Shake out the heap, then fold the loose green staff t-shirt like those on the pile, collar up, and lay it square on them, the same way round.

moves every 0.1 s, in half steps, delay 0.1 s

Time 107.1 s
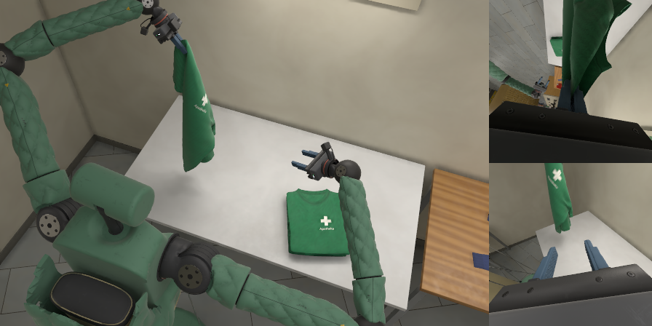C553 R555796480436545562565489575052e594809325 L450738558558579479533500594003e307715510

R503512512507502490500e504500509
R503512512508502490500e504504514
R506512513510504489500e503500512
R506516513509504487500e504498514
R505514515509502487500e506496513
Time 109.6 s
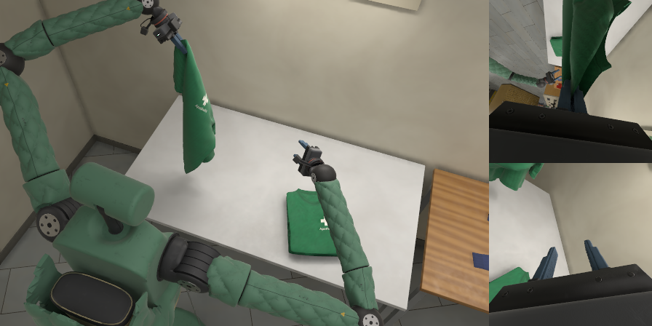C553 R559814508471536588522413543052e596819337 L450738558558579479533500594003e307715510

R483498516517494475500e505510526
R482496517517494475500e504518529
R479496516518494476500e503532530
R474496516517494475500e503532534
R474494514517494475500e503530534
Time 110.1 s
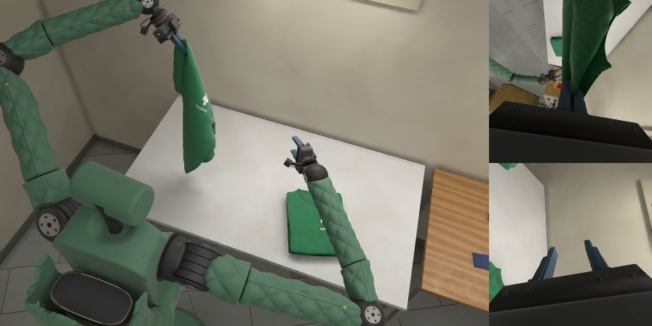C553 R554815514473527593496404527052e598817342 L450738558558579479533500594003e307715510

R472492515517492475500e503524536
R469494514519492474500e503526534
R468492512519492474500e503520534
R466492511517492475500e503518531
R466492511517490475500e504514533
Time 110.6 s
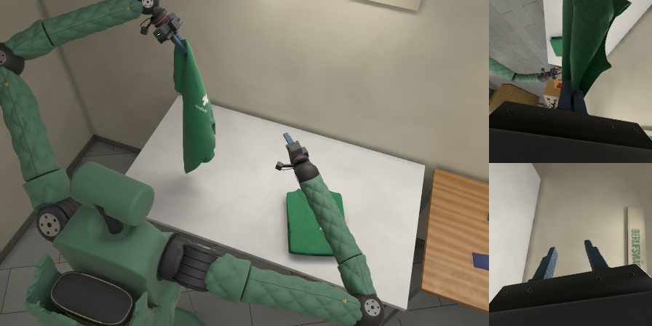C553 R547814519472518594470405510052e599819347 L450738558558579479533500594003e307715509

R465492510517490475500e504508533
R462492509517490475500e504508533
R460490505518490476500e503510530
R460494503518490476500e503506530
R460494503518490476500e504502529
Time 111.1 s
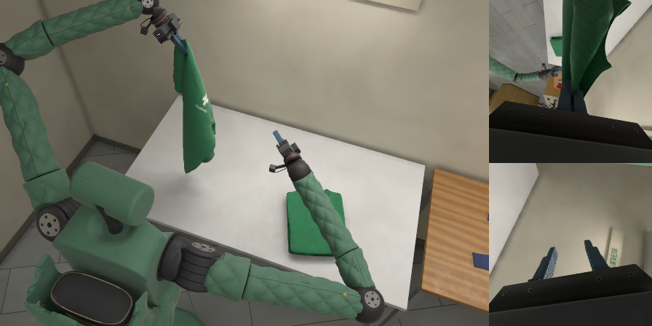C553 R539812522467511594451413493052e599818351 L450738558558579479533500594003e307715509

R460492503518490476500e506498528
R461494501516490477500e504496529
R460494499516490477500e504498527
R461496496516490477500e502498528
R461498496516490477500e504492527
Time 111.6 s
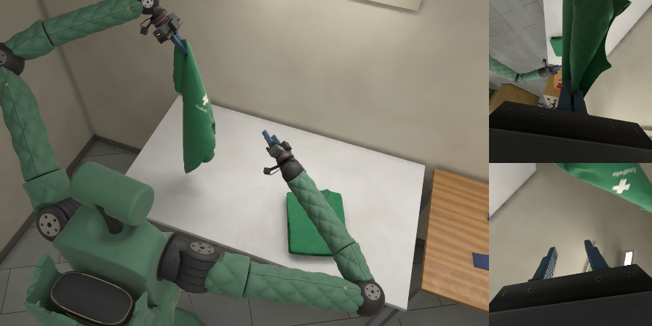C553 R529811523460504592434429475052e600817356 L450738558558579479533500594003e307715509

R460498494516490477500e504490527
R460498494515490480500e504492527
R459498492515490480500e504490527
R463498491513490481500
R463500491513490481500
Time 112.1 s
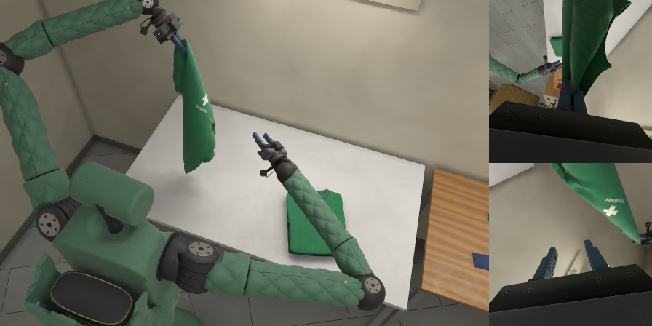C553 R519812522451500587424451457052e601814361 L450738558558579479533500594003e307715509

R465500492514490483500
R467500491512490483500
R471500489512492483500
R471502489512492483500
R472504491510492484500
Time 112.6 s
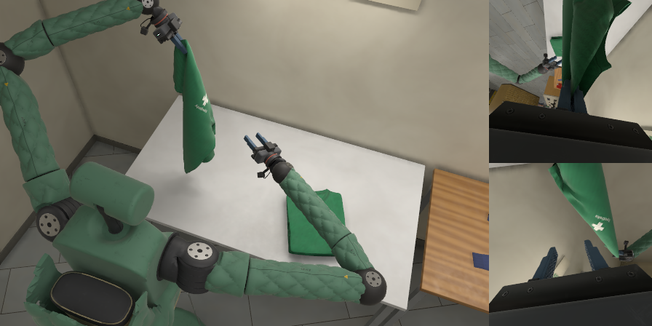C553 R512812520444498583422468447052e602812363 L450738558558579479533500594003e307715509

R473502490509492487500
R475502489509492487500
R477502489509492487500
R478500490508492488500
R480502490507494490500
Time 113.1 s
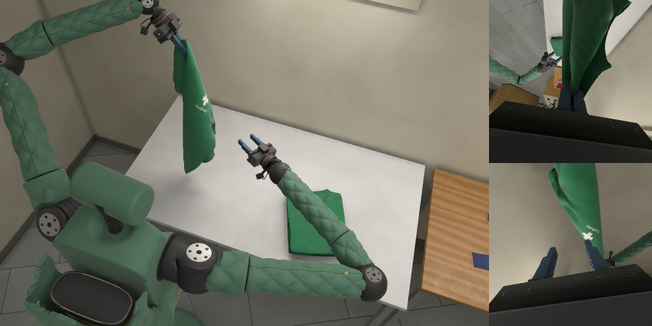C553 R506813518438498578423483439052e602809365 L450738558558579479533500594003e307715509

R481502491507494490500
R482502491507494490500
R485500491507496492500
R488502492506496493500
R489502494504496494500
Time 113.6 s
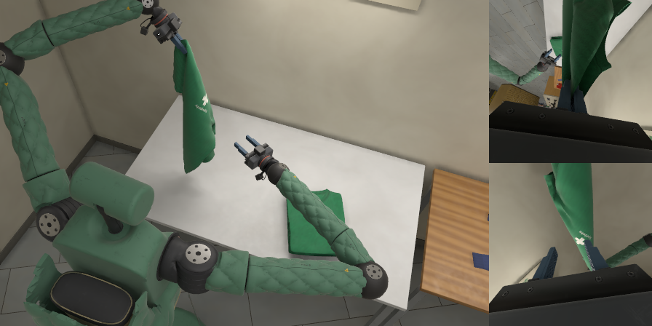C553 R502814516434499575425494434052e602808366 L450738558558579479533500594003e307715509

R489498494504496494500
R490500493
R493498494501498497500
R494500496e500492515
R495498498502500499500
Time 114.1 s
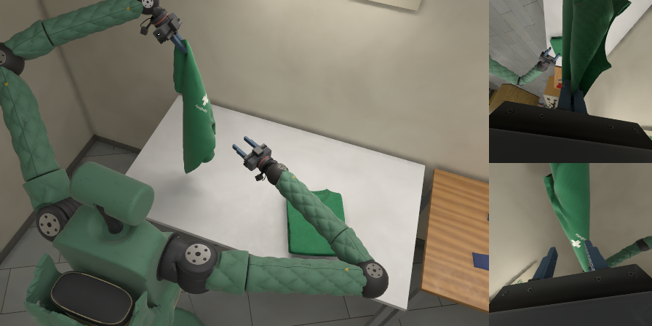C553 R500815515431500573427499431052e602805367 L450738558558579479533500594003e307715509

hold
hold
hold
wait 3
R496496500
hold
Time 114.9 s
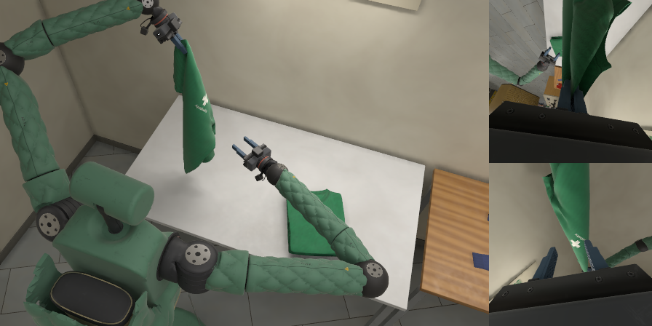C553 R500815515432500573427500432052e602806367 L450738558558579479533500594003e307715509

R497498499
hold
hold
L497496497502506499500
L497496497506514499500
L497498499510522498500
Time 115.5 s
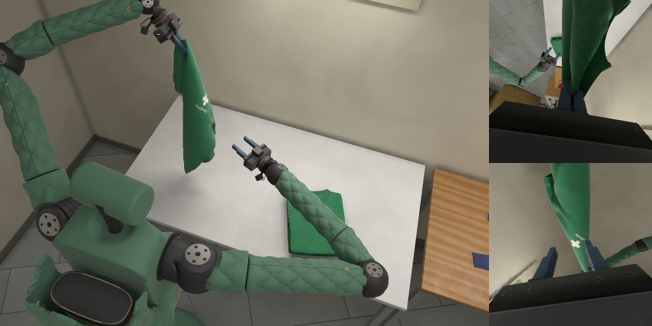C553 R500815515432500573427500432052e602806367 L450738558557579479536499593003e307715510

L498498501512528497500
L497498499513530499500
L497498499514530498500e532514522
L498498496514530496500
L498496496512530497500
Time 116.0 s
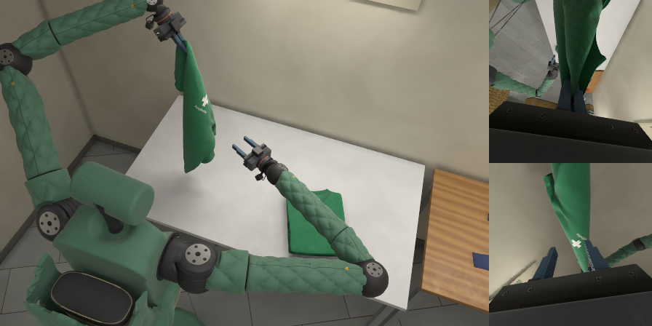C553 R500816515432500573427500432052e602806367 L451739558552581474559488580003e311718514

L497496497513530499500
L497498499513530499500e534510522
L497498499514530498500
L497498499514530498500
L496498500513530499500
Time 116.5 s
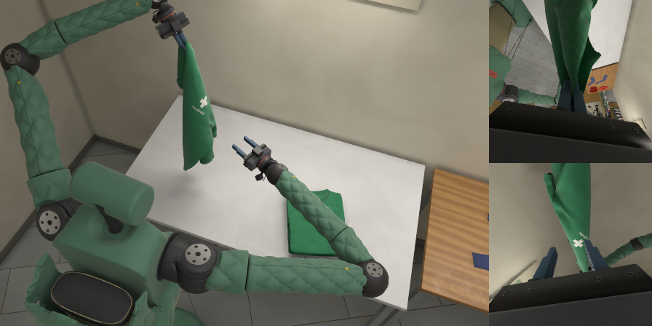C553 R500815515432500573427500432052e602806367 L452738558546584470579477557003e315721517

L496498500512530497500
L497498499514530496500e534508517
L497498499514530498500
L499496498513530499500
L497498499513530499500
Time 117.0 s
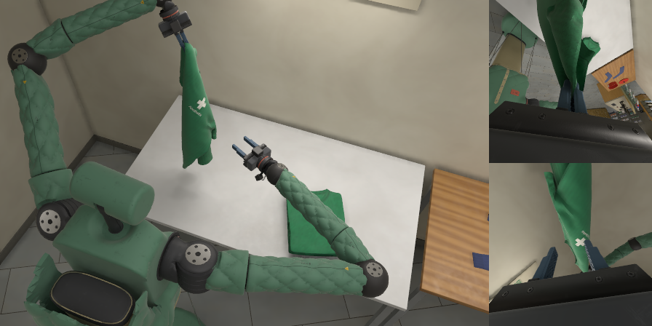C553 R500815515432500573427500432052e602806367 L452739559538587468592470527003e321723521

L496498502514530498500
L496498502514530498500
L497500499513530499500e533506514
L497498499513530499500
L497496499514530496500
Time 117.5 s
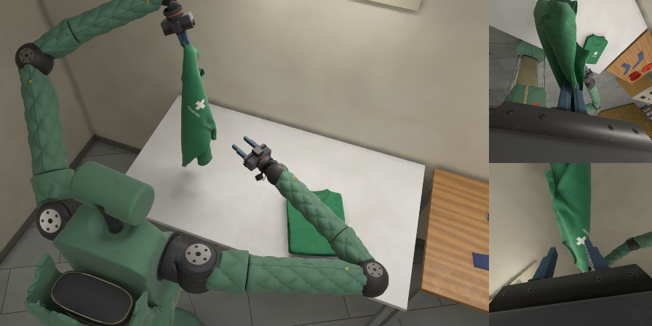C553 R500815515432500573427500432052e602806367 L452739560530591470594467495003e325724523

L498498501514530496500
L496498502513530499500
L496498502513530499500e533504509
L498498501514530498500
L498498501514530498500
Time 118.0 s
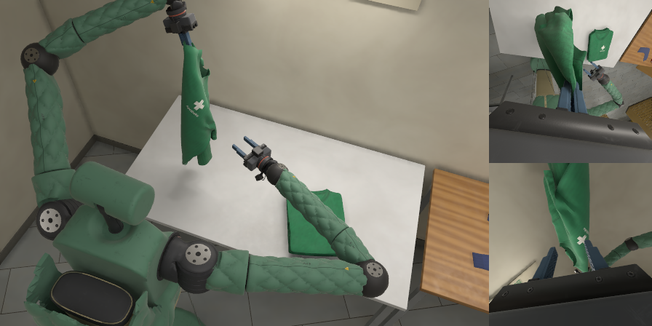C553 R500816515432500573427500432052e602806367 L453740561524593474588467465003e328725524

L498498501513530499500
L498498501513528499500
L498496501514530498500
L496498502514530498500e524506509
L496498502510522498500
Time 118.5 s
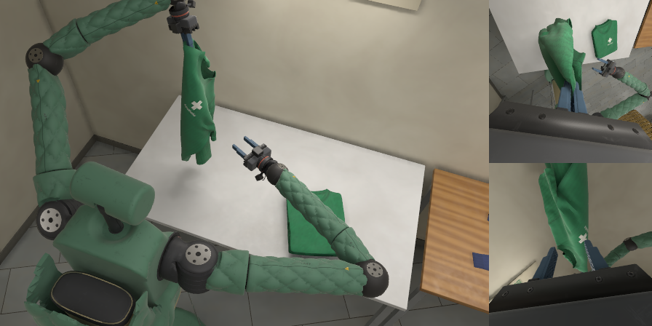C553 R500815515432500573427500432052e602806367 L453740561519596480574472438003e331726526

L497496499506514499500
L497496497504508498500
hold
hold
hold
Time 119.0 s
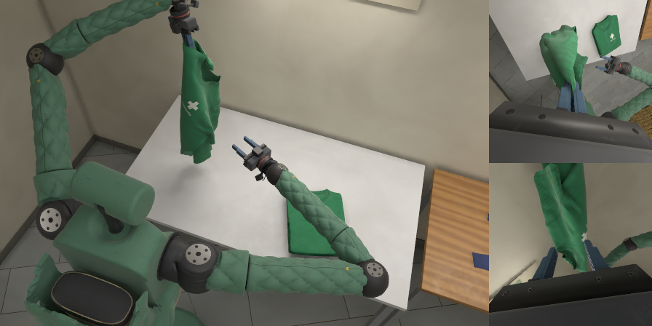C553 R500815515432500573427500432052e602806367 L454740562519597482569474432003e331727526

hold
L495498498
L493498499
hold
hold
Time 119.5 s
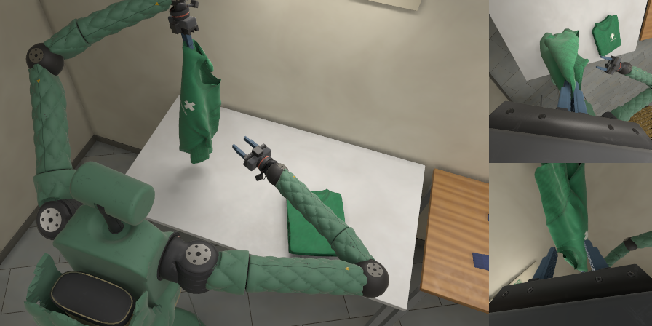C553 R500815515432500573427500432052e602806367 L453740562519597482569474432003e331727526

hold
hold
hold
hold
hold
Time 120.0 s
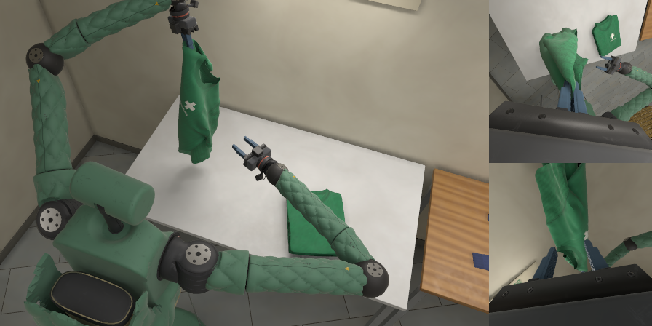C553 R500815515432500573427500432052e602806367 L453740562519597482569474432003e331727526

hold
hold
hold
hold
hold
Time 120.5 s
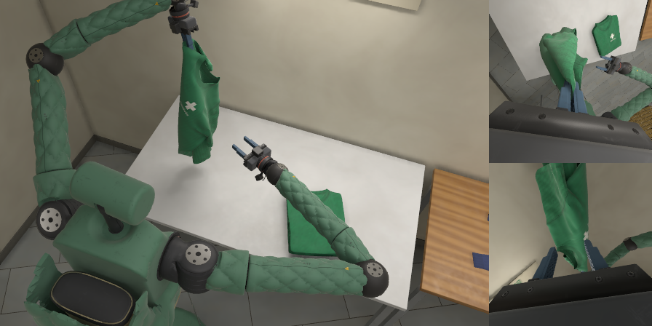C553 R500815515432500573427500432052e602806367 L453740562519597482569474432003e331727526

hold
hold
hold
hold
hold
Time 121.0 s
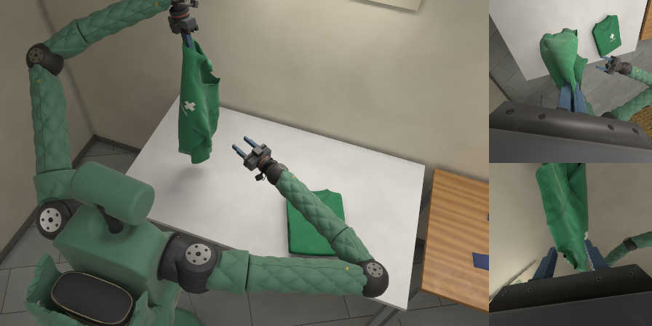C553 R500815515432500573427500432052e602806367 L453740562519597482569474432003e331727526

hold
hold
hold
hold
hold
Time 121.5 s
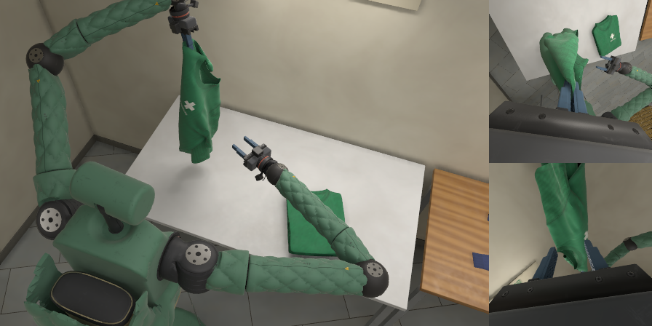C553 R500815515432500573427500432052e602806367 L453740562519597482569474432003e331727526

hold
hold
hold
hold
hold
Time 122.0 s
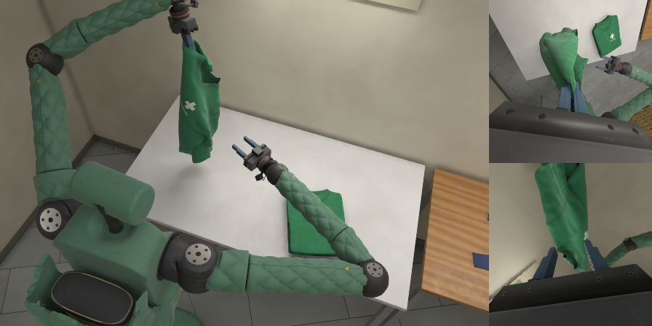C553 R500815515432500573427500432052e602806367 L453740562519597482569474432003e331727526

hold
hold
hold
hold
hold
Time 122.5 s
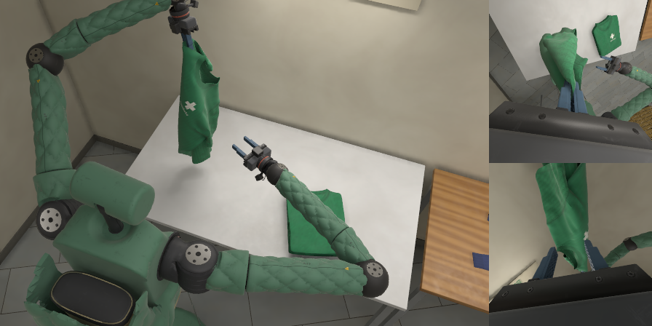C553 R500815515432500573427500432052e602806367 L453740562519597482569474432003e331727526

hold
R506496508500492500500 L498496492500504500500
R520496519500484500500 L500496485500510500500
R529498530500476500500 L502498479500514500500
R535500537499472498500 L503498477500516500500
R536498541499470498500 L503496472500518500500e524502504
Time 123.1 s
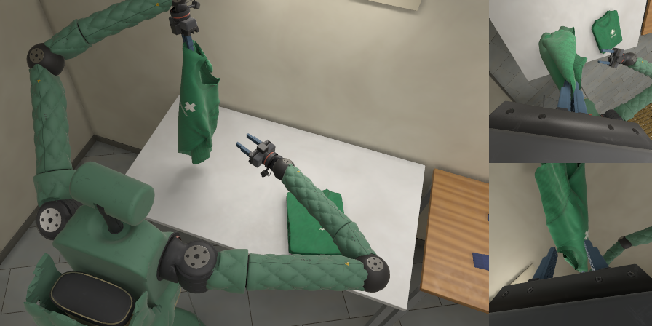C553 R504815519424499565435500424052e603801371 L454740559517597481565474428003e331727526

R531496539500470500500e498484576 L503496472500516500500
R525496535500470500500e493486580 L502494471500516500500
R519496535501470497500e492490583 L500494471500518500500
R513496534502470499500e488496589 L500496476500516500500
R510494535500470500500 L501496478499516498500
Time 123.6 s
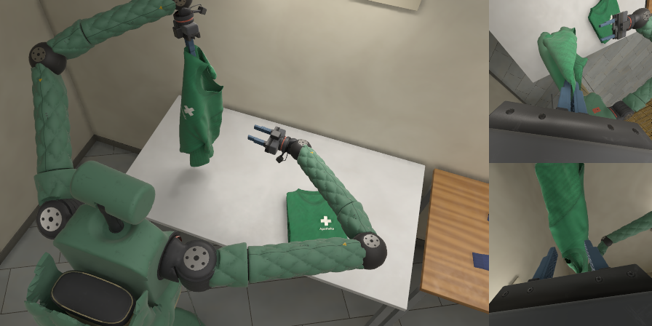C553 R514816531407500538462500407052e601796392 L456740552513597478551474418003e333727526

R505498535500470500500 L501496478499516498500
R501498535500470500500 L500496476500514500500
R498496534500470500500 L500496476500512500500
R494496534500468500500 L500496476500514500500
R488496532500470500500e463498605 L501496478500514500500
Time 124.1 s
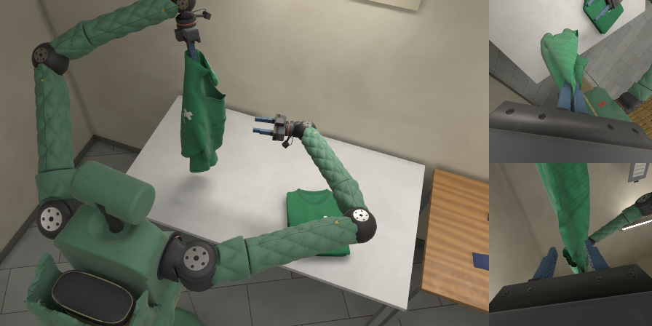C553 R516816541400500509491500400052e596796415 L457740546510597476539474412003e335727527

R485496534500470500500e457500608 L501496478500514500500e525506506
R482494533499470498500 L499496478500514500500
R478496530500470500500 L500494480500514500500
R478498523500476500500 L499498483500510500500
R483498516500484500500 L499498487499508498500
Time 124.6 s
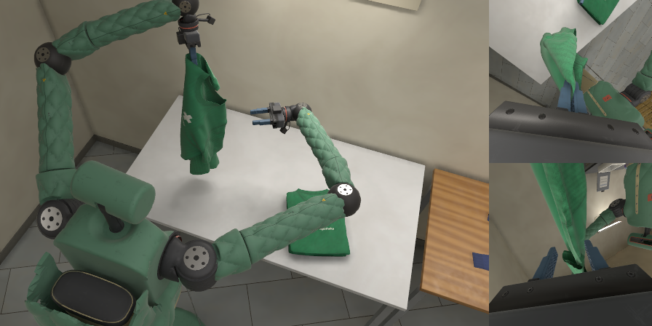C553 R513815550401500483517500401052e587795434 L458740542507597475529474408003e337727527

R490494507
hold
hold
hold
hold
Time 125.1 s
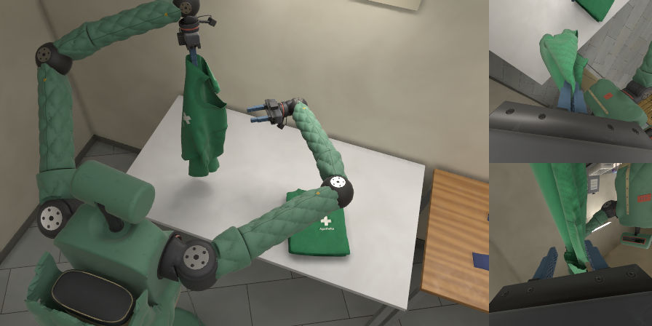C553 R511815552403500476524500403052e584795440 L459740540507597475525474407003e337728527

hold
hold
hold
hold
hold
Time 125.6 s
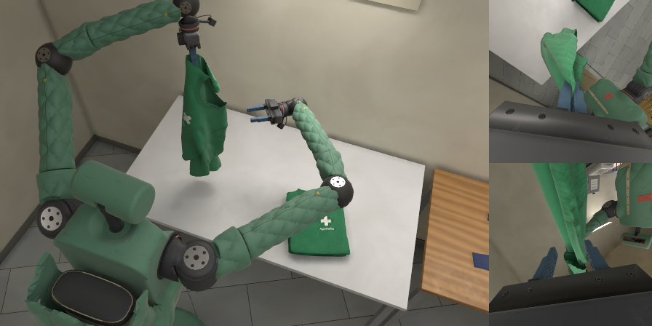C553 R510816553403500476524500403052e584795440 L459740541507596475525474407003e337728528

hold
hold
hold
hold
hold
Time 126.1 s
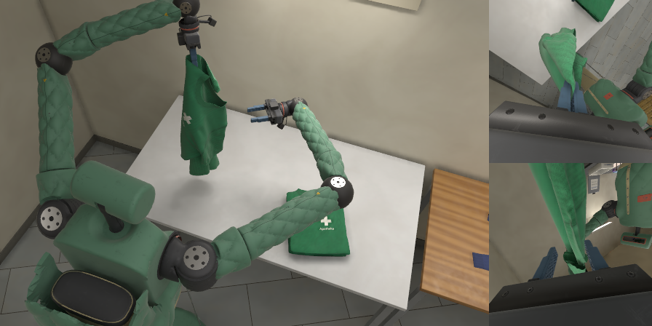C553 R511815552403500476524500403052e584795440 L459740541507597475525474407003e337728528

hold
hold
hold
hold
hold
